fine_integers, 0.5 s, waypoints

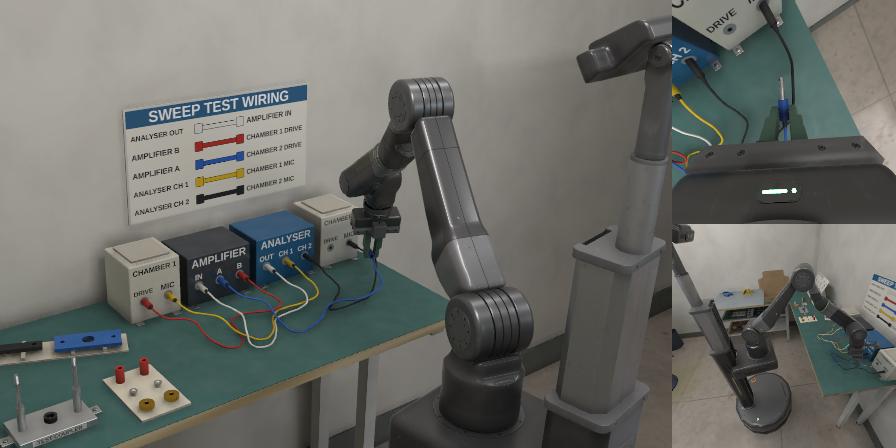R 603 -324 93, 22 -15 -96, -58 -82 0, 14. Base. Camera -657 1202 989, 62 -68 -39, -73 -68 4
60292,-32372,9306,28938,-9151,3906,1354,0,0,0

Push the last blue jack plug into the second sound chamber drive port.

68148,-32899,6641,30675,-3083,4348,0,11,-4,-2
